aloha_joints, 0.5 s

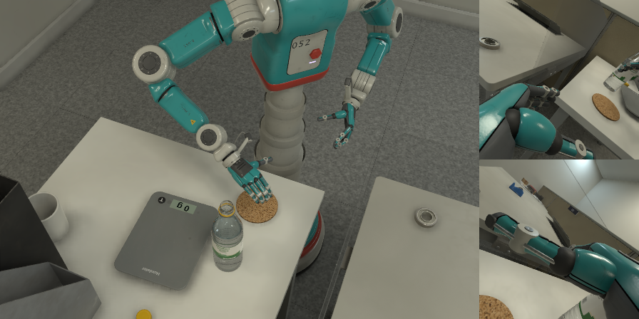R joints -18 70 -10 115 5 -5 64, 326 -216 841, 40 31 -86, 86 21 47, 39, tips 75 4 45, 14 53 82, 3 53 83, -8 53 80, -18 55 72. L joints -20 43 -35 125 23 -8 83, 206 15 826, 3 -97 -25, -97 -9 21, 63, tips 10 8 81, 14 -69 82, 3 -70 83, -8 -70 80, -19 -69 68. Torso joints 340. Camera 901 -505 1732, -59 24 -77, 37 93 0
[-0.348, 0.745, -0.607, 2.186, 0.407, -0.147, 1.446, 1.00, 0.010, 0.008, 0.081, 0.014, -0.069, 0.082, 0.003, -0.070, 0.083, -0.008, -0.070, 0.080, -0.019, -0.069, 0.068, -0.313, 1.213, -0.178, 1.999, 0.093, -0.089, 1.125, 0.61, 0.075, 0.004, 0.045, 0.014, 0.053, 0.082, 0.003, 0.053, 0.083, -0.008, 0.053, 0.080, -0.018, 0.055, 0.072, 0.340]

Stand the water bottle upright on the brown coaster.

[-0.345, 0.745, -0.609, 2.182, 0.408, -0.146, 1.446, 1.00, 0.010, 0.008, 0.081, 0.014, -0.069, 0.082, 0.003, -0.070, 0.083, -0.008, -0.070, 0.080, -0.019, -0.069, 0.068, -0.489, 0.646, 0.194, 2.021, 0.008, -0.142, 1.263, 0.61, 0.075, 0.005, 0.044, 0.014, 0.053, 0.082, 0.003, 0.053, 0.083, -0.008, 0.053, 0.080, -0.017, 0.055, 0.072, 0.341]
